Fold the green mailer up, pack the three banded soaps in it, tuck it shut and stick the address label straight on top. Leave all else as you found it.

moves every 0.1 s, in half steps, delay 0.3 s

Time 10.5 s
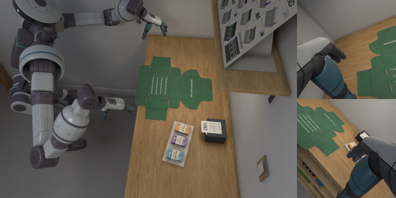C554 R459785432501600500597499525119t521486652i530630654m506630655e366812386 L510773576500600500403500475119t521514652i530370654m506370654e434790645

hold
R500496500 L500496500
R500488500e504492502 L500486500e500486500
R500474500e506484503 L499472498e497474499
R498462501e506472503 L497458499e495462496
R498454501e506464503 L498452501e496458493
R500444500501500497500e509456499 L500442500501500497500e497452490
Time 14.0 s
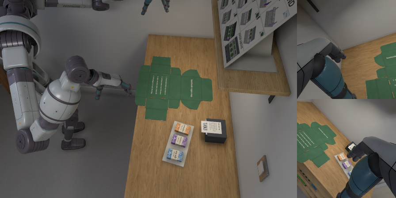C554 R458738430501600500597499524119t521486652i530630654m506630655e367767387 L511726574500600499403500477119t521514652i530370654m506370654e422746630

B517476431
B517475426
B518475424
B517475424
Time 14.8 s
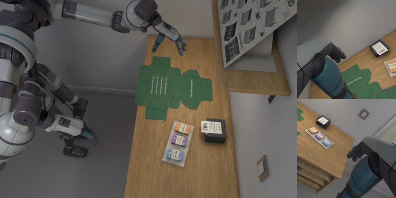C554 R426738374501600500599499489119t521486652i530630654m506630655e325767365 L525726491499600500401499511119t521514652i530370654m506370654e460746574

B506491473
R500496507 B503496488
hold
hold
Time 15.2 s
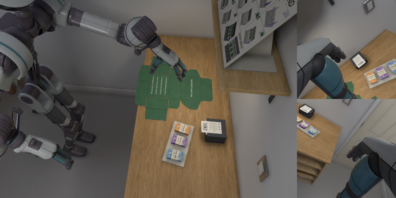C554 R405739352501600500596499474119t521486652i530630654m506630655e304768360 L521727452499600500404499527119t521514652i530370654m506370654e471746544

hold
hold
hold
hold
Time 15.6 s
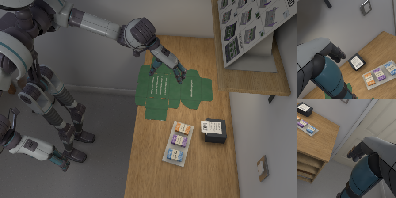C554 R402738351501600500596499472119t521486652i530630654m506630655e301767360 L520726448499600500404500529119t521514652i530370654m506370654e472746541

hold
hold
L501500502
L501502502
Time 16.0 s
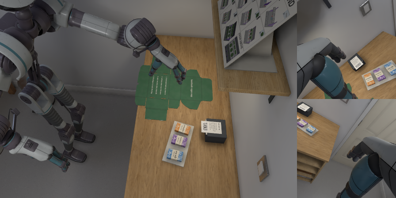C554 R402738350501600500596499472119t521486652i530630654m506630655e301767360 L520726447499600500404500529119t521514652i530370654m506370654e472746541

L502506503
L504514507498502501500
L508522514
L509530520497502502500
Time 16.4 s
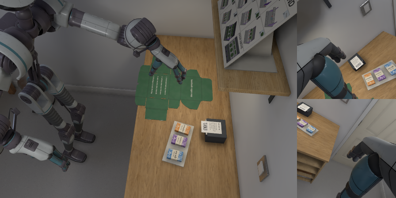C554 R402738351501600500596499472119t521486652i530630654m506630655e301767360 L520727448499600500404500529119t521514652i530370654m506370654e472746541

L512534525497502502500
L514542531495504503500
L515550538495504503500
L515558542495504503500e483558542
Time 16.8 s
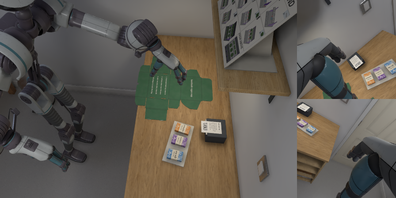C554 R402738350501600500596499472119t521486652i530630654m506630655e301767360 L521731450499600498405499530119t521514652i530370654m506370654e472750544

L515562547494504501500e481562546
L514568552494504501500e476564554
L513572557494504501500e473564562
L510574561494504501500e468564565
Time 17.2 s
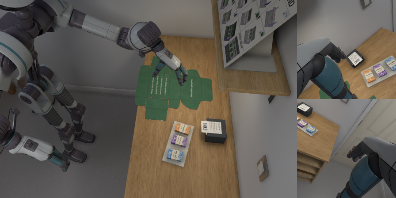C554 R402738351501600500596499472119t521486652i530630654m506630655e301767360 L525742459497600494406499533119t521514652i530370654m506370654e469760552

L507578568494504501500e464566569
L503576572495504499500e459566573
L499578574495502499500
L495578575495502499500
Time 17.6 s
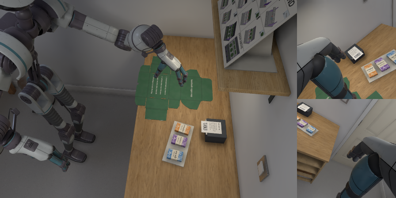C554 R402738351501600500596499472119t521486652i530630654m506630655e301767360 L527758471496599490407500536119t521514652i530370654m506370654e464773564

L492574578496504498500
L486572580498504497500e442550580
L482568580498504497500e437548578
L478564578500504496500e434542578
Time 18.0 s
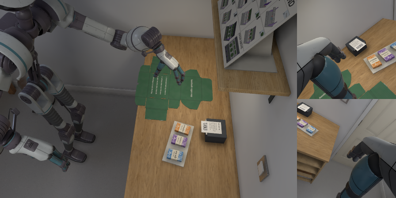C554 R402738351501600500596499472119t521486652i530630654m506630655e301767360 L527772484497599486407502537119t521514652i530370654m506370654e454787580

L478558578500504493500e435532579
L474554575501504495500e437526578
L470550571501504495500e438522576
L469542566501506495500e439516570
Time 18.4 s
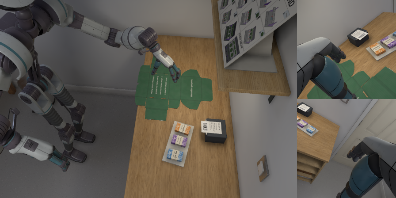C554 R402738351501600500596499472119t521486652i530630654m506630655e301767360 L524787502500599485409507540119t521514652i530370654m506370654e441796597

L467538563503506494500
L469534558503506494500
L467528551503506494500
L469524546504504495500
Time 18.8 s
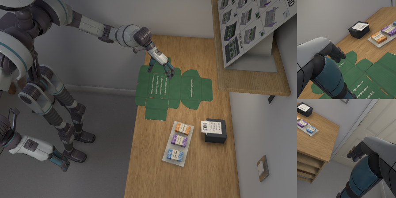C554 R402738351501600500596499472119t521486652i530630654m506630655e301767360 L518797517505599485411511544119t521514652i530370654m506370654e428801613

L470520540504504495500
L473516537504506495500
L476512530502506496500
L479510524502504496500
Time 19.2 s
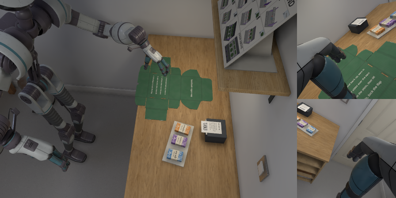C554 R402738351501600500596499472119t521486652i530630654m506630655e301767360 L511803528509599488413514547119t521514652i530370654m506370654e417801626

L484508521503504498500
L487506517
L490504510502502499500
L492504507
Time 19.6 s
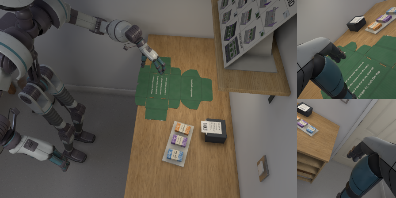C554 R402738351501600500596499472119t521486652i530630654m506630655e301767360 L507805534512599489415516550119t521514652i530370654m506370654e409800634

hold
hold
hold
Le495510491
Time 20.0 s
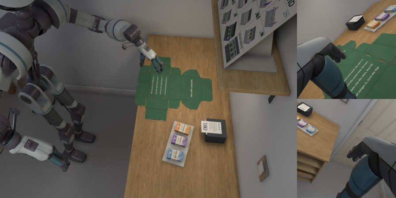C554 R402738351501600500596499472119t521486652i530630654m506630655e301767360 L505806536513599490416516552119t521514652i530370654m506370654e406799637

Le489528474
Le482544457
Le480552447
Le480550442
Le481548439
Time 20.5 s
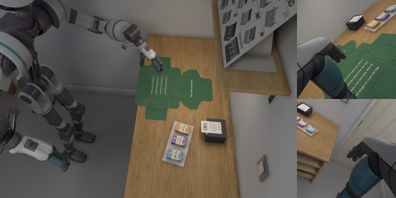C554 R402738351501600500596499472119t521486652i530630654m506630655e301767360 L505806537513599490416516552119t521514652i530370654m506370654e405801635

R500500500 Le482544437
Le483542436
L500500500e485540435
Le487536438
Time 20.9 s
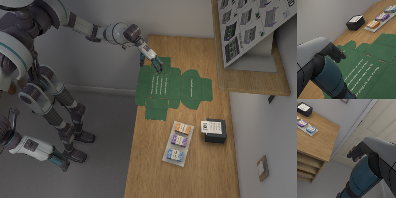C554 R402738351501600500596499472119t521486652i530630654m506630655e301767360 L505806536512599489416516552119t521514652i530370654m506370654e401811623

hold
hold
hold
hold
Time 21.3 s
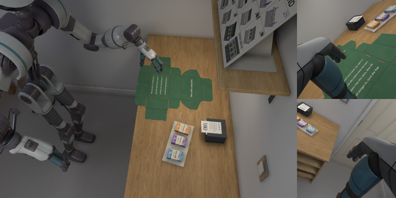C554 R402738351501600500596499472119t521486652i530630654m506630655e301767360 L505806536512599489416516552119t521514652i530370654m506370654e398819610

hold
hold
Lt508495502i500496498m500499500
Lt545468501i502482492m500489498
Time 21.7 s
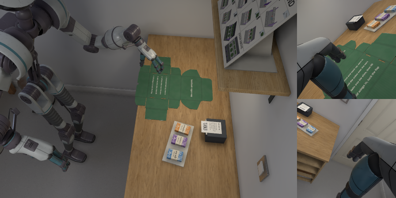C554 R402738351501600500596499472119t521486652i530630654m506630655e301767360 L505806536512599490416516552119t521514652i530370654m506370654e398820609

Lt571431484i504471484m500472494
Lt563401459i506465476m500458485
Lt514394442i506469473m501456475
Lt479423454i504480481m501471479
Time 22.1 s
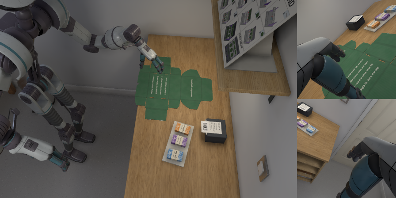C554 R402738351501600500596499472119t521486652i530630654m506630655e301767360 L505806536512599490416516552115t551496655i531359649m506363654e398820609

Lm500486487
Lt484487494i501495494m500495495
Lt493496499
Ri499500500m500498500 Lt499499499
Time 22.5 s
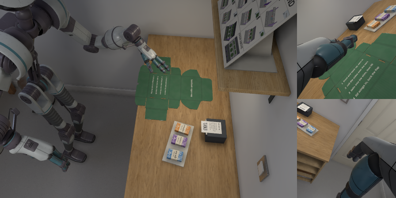C554 R402738350501600500596499472119t521486652i530630654m506630655e301767360 L505806536512599490416516552039t584380596i537327625m506314629e398820609

Ri497500500m500476498 Lt498499500
Ri494500500m500446482 Lt499499499i500496495
Ri493500499m502434454
Rm503452449 Lt501500500
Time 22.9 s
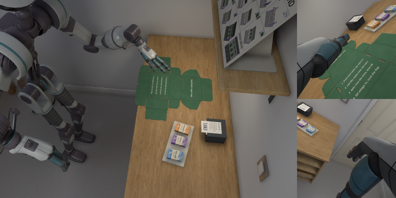C554 R402738351501600500596499472119t521486652i530630654m506630654e301767360 L505806536512599490416516552034t574373592i537325623m506311626e398820609

Rm502480464
Rm501495485 Lt501501500
Rm500498492 Lt499500500
Ri499499500m500499494 Lt498499500
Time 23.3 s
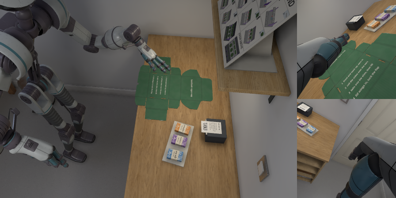C554 R402738351501600500596499471084t521486652i522626654m508557606e301767360 L505806536512599490416516552035t575373592i537323621m506311626e398820609

R520512518500496500500t500503501i499496501m500500496e484480496 L500528500t496498500i501500500
R552528546500490500500t500507501i500493500e481464488 L500574500499500498500t498499500i500498497
R573542566502484499500t500510501i500493499e494464485 L499608503t498499500
R579546572501482497500t500511501i500492499e515478486 L501616502
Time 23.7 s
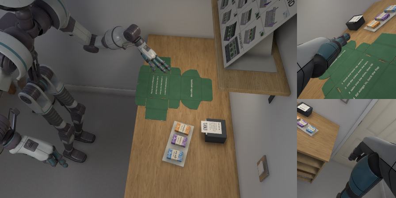C554 R402738351501600500596499472081t521486652i521623655m508554594e301767360 L505807536513599490416516552036t575373592i537323621m506311626e398820609

R581542571501484497500t500510500i500492499e529486486 L502592499i500498497
R581544571502484496500t500510500i500491500e532480484 L500566500t501500500i501498498
R581544571502484496500t500511500i500490496 L500532500i501497496
R579544572501482495500t500509499i501490490 Lt499500500
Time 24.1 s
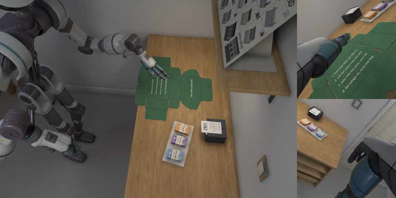C554 R417747364501600499598499482065t522498653i521613655m508554593e300760357 L505827536513599489416516552034t573372592i537324622m506311626e387823609

R574540568501484495500t500510493i502490485e537462481
R568538562502486496500t502510486i503491485e548484486 L498502501i500498497
R565536557502486496500t502510483i501497492 Li500498497
R567538560502486496500t502506487i501497496 Li500497496
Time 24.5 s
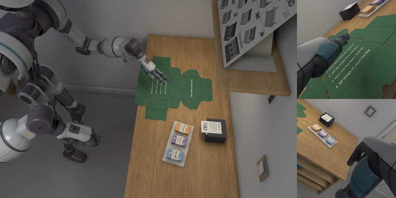C554 R434755378502600500600498494045t522511653i522598647m508554593e306751352 L505834536513599490416517552034t573372592i538324622m506311626e383825608

R575540565502484496500t500505493i500497499
R578542570502484496500t500504497
R579542572501484497500
R579542572500484496500t500502501i500496499m500500499
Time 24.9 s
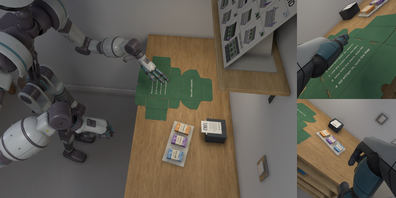C554 R447763391503600501600497504029t524523635i524592636m508554593e319752350 L504834536513599490416517552034t573372592i537325623m506311626e383825608

R578542570500484496500t500498500i500500499m500500499
R578544570501484497500t500501500i500501500m501500500
R578544570501484497500m500500501
R578544570501484497500
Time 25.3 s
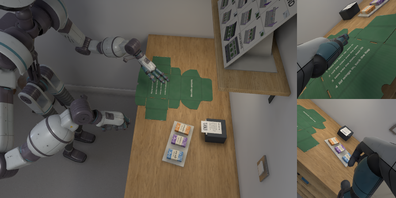C554 R462771404504600502599496514025t524526634i525588635m508554593e340767356 L505834536513599490416517552034t573372592i537324622m506311626e383825608

R578544570500482496500
R578544570500482496500 Li500498498
R578544570501484497500 L500500500i500497496
R578544570501484497500 Li500498497
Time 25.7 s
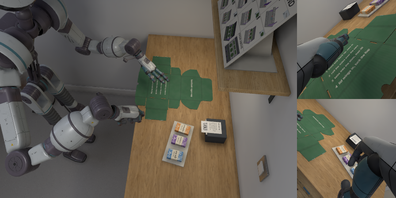C554 R481781420505600503596495527024t524527634i525589635m508554593e358777365 L505834536513599490416517552034t573372592i537324622m506311626e383825608

R580544569502484496500 Li500498497
R577546569502484496500 Li500501500
R577544569500484496500 Li500501501
R577544569500484496500
